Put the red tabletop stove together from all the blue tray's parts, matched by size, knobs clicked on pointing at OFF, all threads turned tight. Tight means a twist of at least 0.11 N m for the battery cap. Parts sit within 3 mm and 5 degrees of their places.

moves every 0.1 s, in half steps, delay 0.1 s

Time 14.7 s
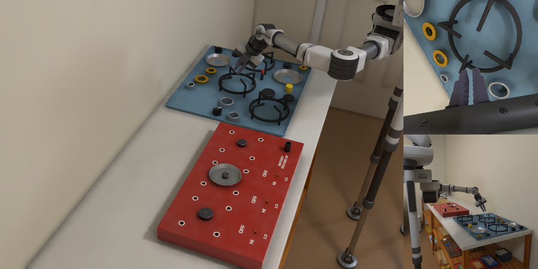C539 R539766694462589525574545451009e614706609

R500516621502524500500
R495522620500524500500
R493530617500522500500
R489542609500520502500
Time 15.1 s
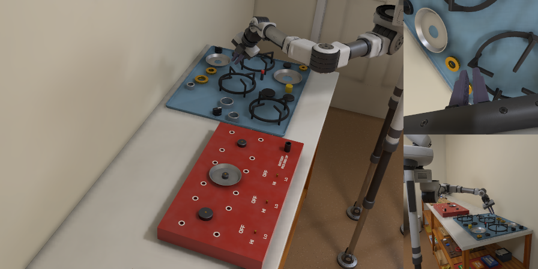C539 R538770718467589531565545439009e601709625

R486554596502520501500
R484556572500516500500
R486548546500512500500
R491530523
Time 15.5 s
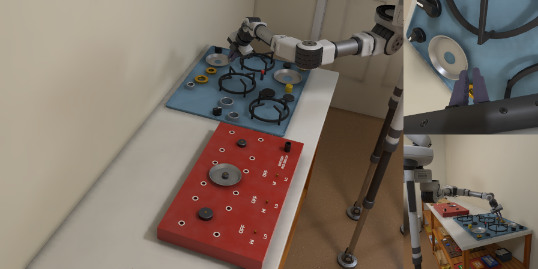C539 R535780736471589534557545431009e595716638

R496514507
hold
hold
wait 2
R494516508
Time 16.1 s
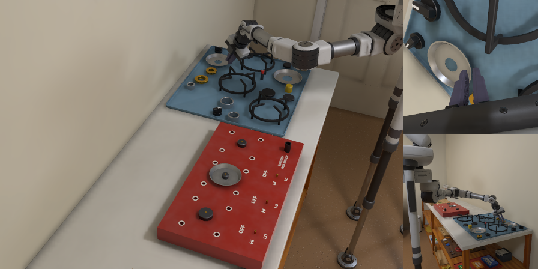C539 R534783738472589535556545430009e594717639

R487534515
R486540520
R489530515
R493516506
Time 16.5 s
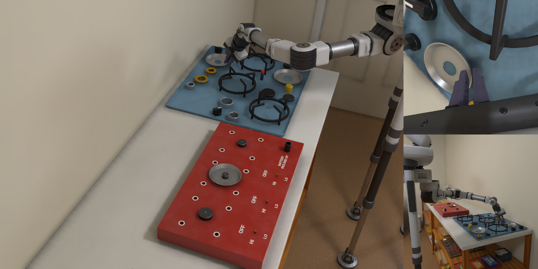C539 R532789740472589535556545430009e593721643

R499506502
hold
R500500500500500500492
hold
hold
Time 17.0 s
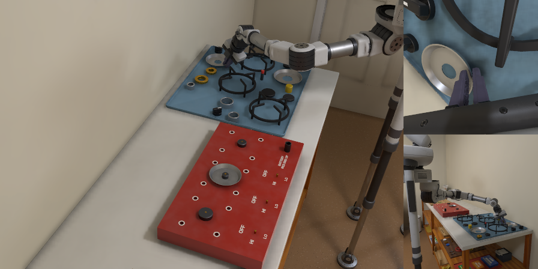C539 R532790741472589535556545430009e593721644

hold
hold
hold
R500496500
R500480500e503498493
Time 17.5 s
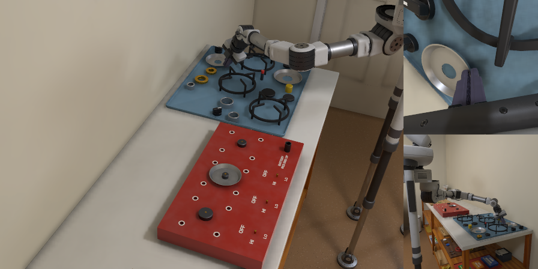C539 R532790741471589535556545430003e593721644

R501458498
R502436483500498500500
R504422466500496500500
R506424439
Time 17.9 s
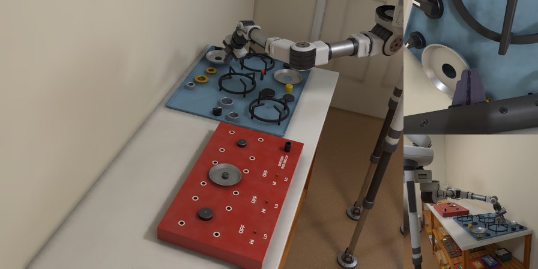C539 R532781739471589535556545431003e594716640

R507436418502496500500
R509454397500494500500
R511466391500494500500
R513478388500494500500
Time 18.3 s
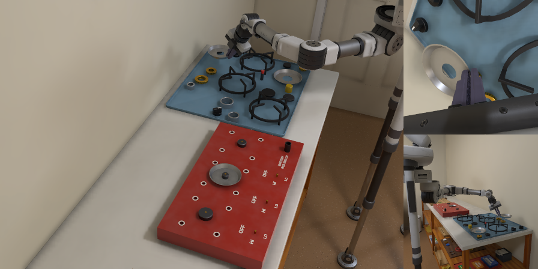C539 R534769722470589534559545433003e602710624

R512486386500492500500
R512494384500492500500
R512496384500494500500
R512496384500494498500
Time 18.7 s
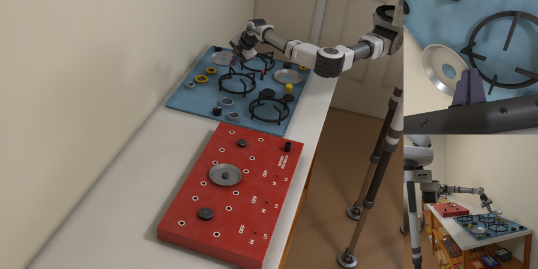C539 R537766699468589533562546436003e614710608

R512496384500492498500
R510498385500492500500
R512498384500492500500
R512496384500494500500
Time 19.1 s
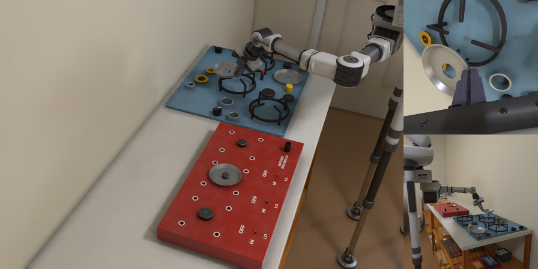C539 R539766676467589531565546439003e628710597

R512496384500494500500
R510498385500492500500
R510498385500492500500
R512496384500492500500
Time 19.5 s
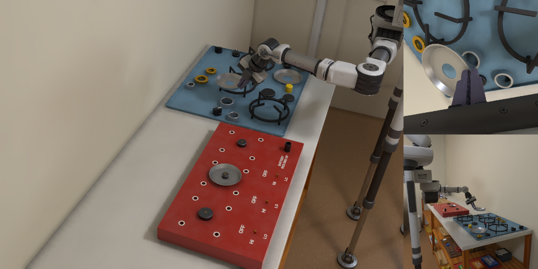C539 R542765652465589530568546443003e642712589

R512496386500492500500
R512498384498492500500
R512498386498494500500
R512496384500494500500
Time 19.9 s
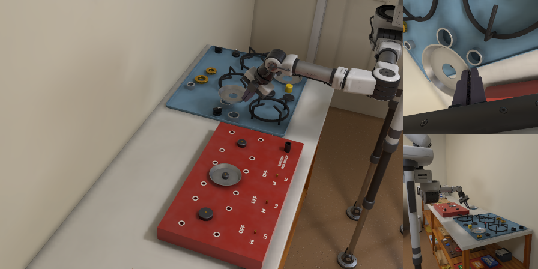C539 R545765629464589527571545446003e653713585

R512496384500492500500
R510498385500492500500
R512500384500494500500
R512504384500494500500
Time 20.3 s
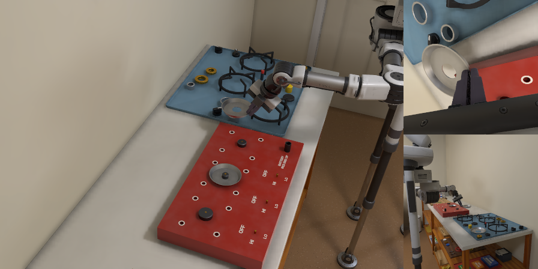C539 R547764606463589526573545449003e659715584

R512508386500494500500
R510514393498494500500
R508520404498494500500
R506528431
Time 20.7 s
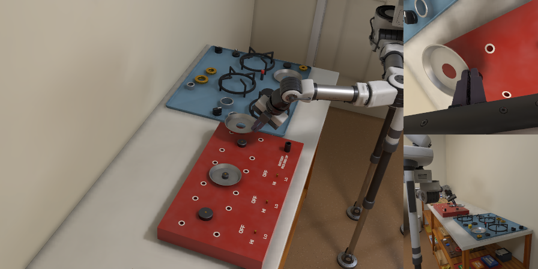C539 R550766584462589524575545452003e661717583

R505528460500498500500
R502518483500498500500
R499506496
hold
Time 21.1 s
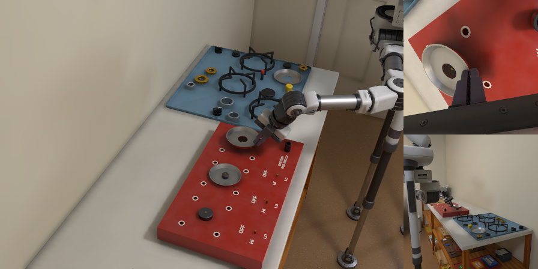C539 R551771576461589524576545454003e661720583

hold
R500500500
R500504500
R500506502500500502500
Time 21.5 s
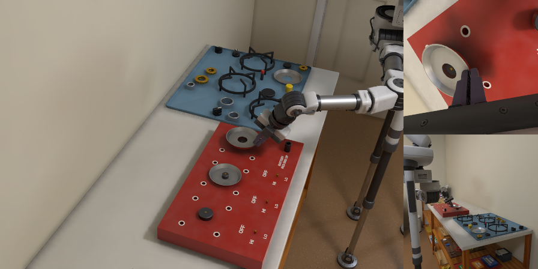C539 R551771576461589523576545454003e661720583

R499508502
R500508502
R500508500
R500510500
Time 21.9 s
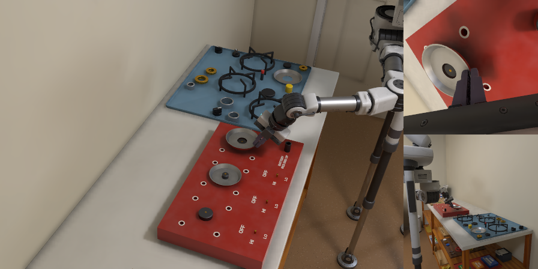C539 R551773577461589524576546454003e661721583

R500510500
R500512500
R500512500
R500512500
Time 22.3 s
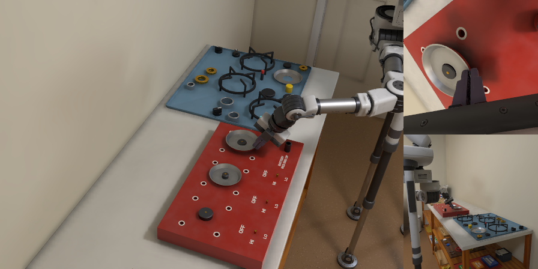C539 R551775577461589524576546454003e661722584

R500512500
R500508500
R500504500
R500502500
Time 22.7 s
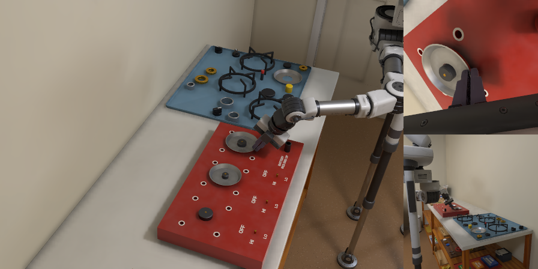C539 R551777577460589524576546454003e661723584

hold
hold
R500502500500500500510
R500502500500500500507
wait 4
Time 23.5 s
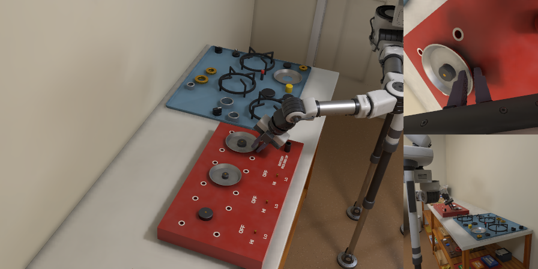C539 R551777577461589524576546454010e661723584

R504492499
R509476496498500499500
R513464501497500497500
R510460518497500495500
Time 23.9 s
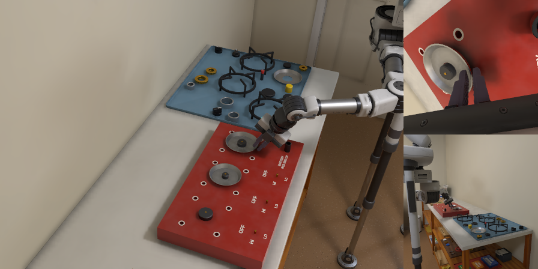C539 R552773576461589523576545453010e663720583

R502468543496500493540
R492478570493500489540
R482488589490500486540
R476498600490500482540
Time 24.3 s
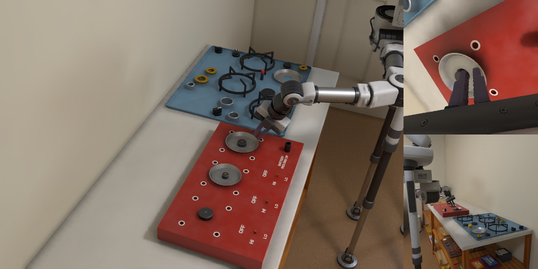C539 R551768588468593519579537452016e660714584

R473506603489500480540
R471510605489500480500
R471512605490500482500
R471514603488500482500
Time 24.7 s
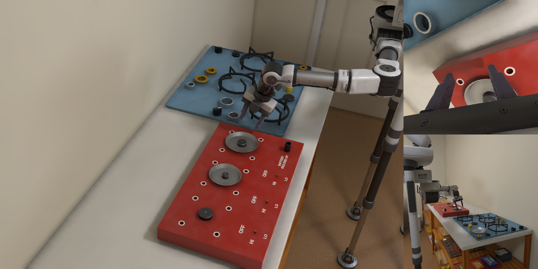C539 R545770609481597511583522449056e645708588

R470518601487500480500
R470522601489500480500
R472528597490500484500
R474532588492500485500
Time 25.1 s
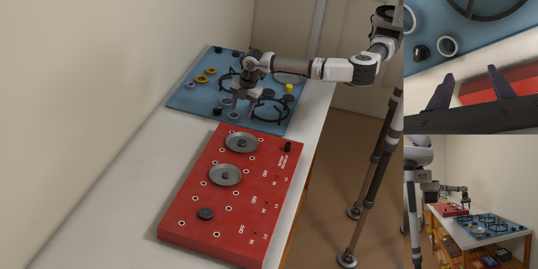C539 R539774629494600504585507448056e627705598

R479534569493500489500
R488534544496500491500
R494526520
R499514506
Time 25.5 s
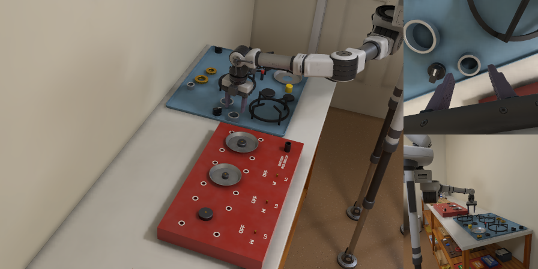C539 R536780640500600500586500448056e618708605

hold
hold
hold
R498522500
R498544500
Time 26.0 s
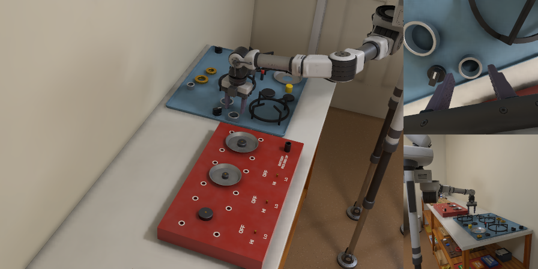C539 R536781640500600500586500448056e618708605

R498552500
R498538500
R500520500
hold
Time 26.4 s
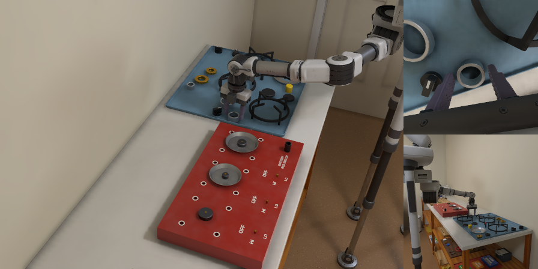C539 R536790640500600500585500448056e617713606

hold
R500500500500500500483
hold
hold
hold
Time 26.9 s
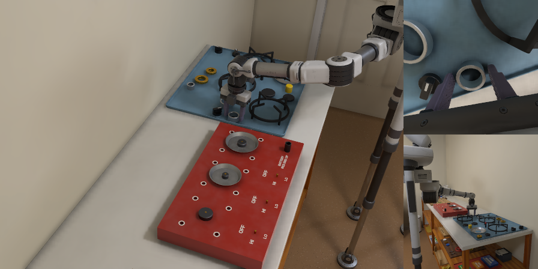C539 R536790640500600500586500448048e617713606

hold
hold
R500496500
R500482500
R499464496
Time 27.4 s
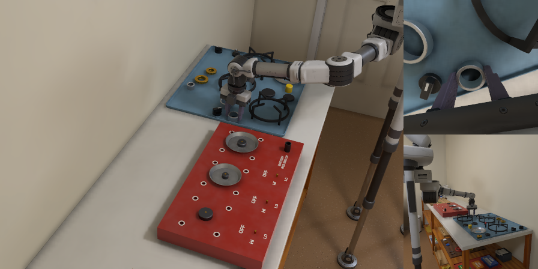C539 R536789640500600500585500448044e617712606

R501444485
R501434471
R504434446
R504442423
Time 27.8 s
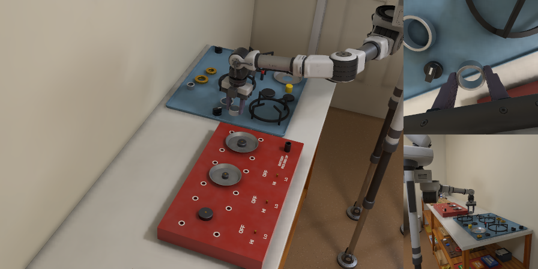C539 R536777634500600500585500448044e620706604

R505456406
R505468400
R504480394
R503486392
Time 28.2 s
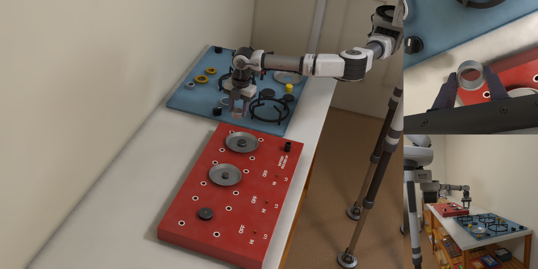C539 R537770615500600501585500448044e626703599

R505488392
R506492396
R505496400
R504502411
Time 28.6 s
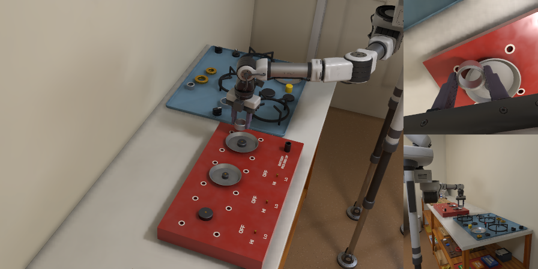C539 R539768594500600501586500448044e628704597

R503508434
R502512456
R499510480
hold
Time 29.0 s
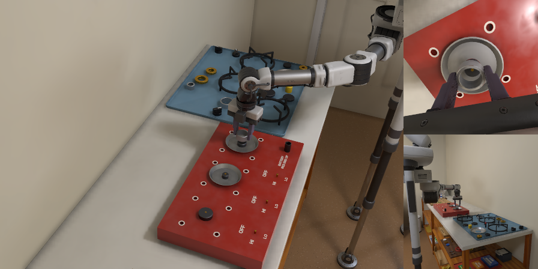C539 R539770583500600501586500448044e628706597

hold
hold
R502500500
R502504500
R502508500
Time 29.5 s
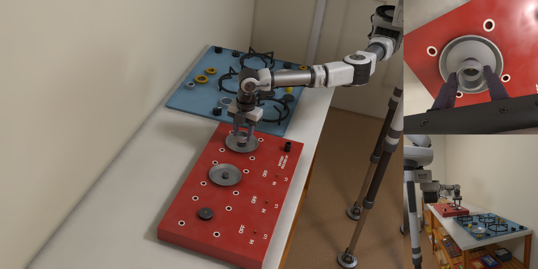C539 R539770583500600500586500448044e628706597

R500510502
R500510502
R500510500
R500510500
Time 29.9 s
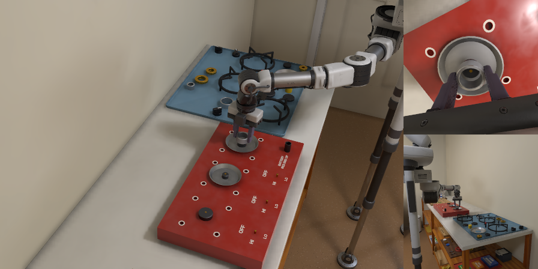C539 R539772584500600500586500448044e628707597

R500510500
R500510500
R500510500
R500510500
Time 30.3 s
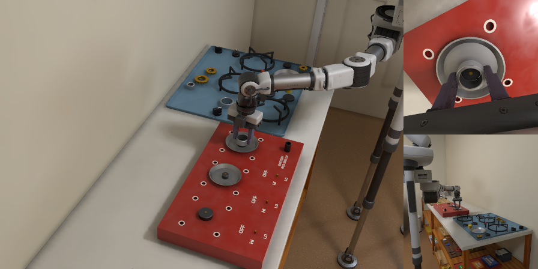C539 R539774583500600500586500448044e628708597

R500510500
R500510500
hold
hold
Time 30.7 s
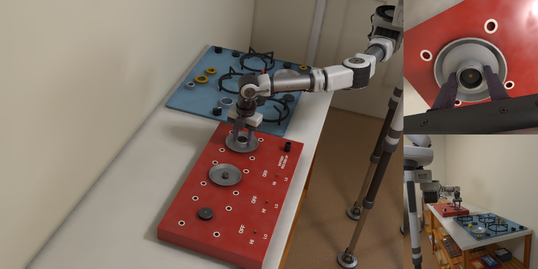C539 R539776583500600500586500448044e628709597

hold
R500502500500500500511
hold
hold
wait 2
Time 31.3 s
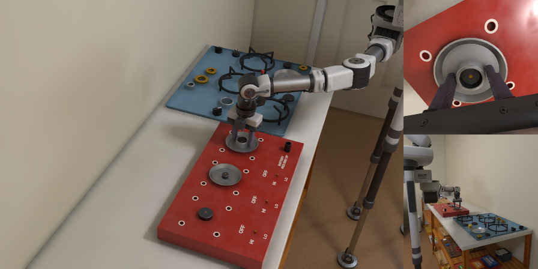C539 R539776583500600500586500448055e628709597

hold
R500488500
R500470502
R499454513
R495452530
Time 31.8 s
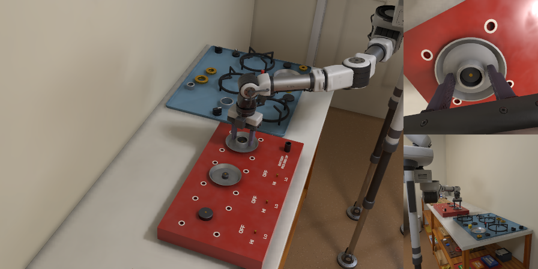C539 R539773584500600500586500448055e628707597

R489460558500500500506
R486470588
R484480608
R482488615
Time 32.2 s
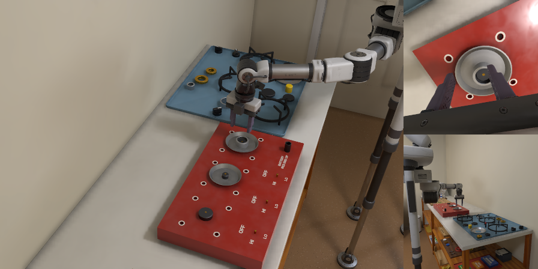C539 R537765597500600500586500448055e627702599

R480496618
R480502618
R482504617
R482504617
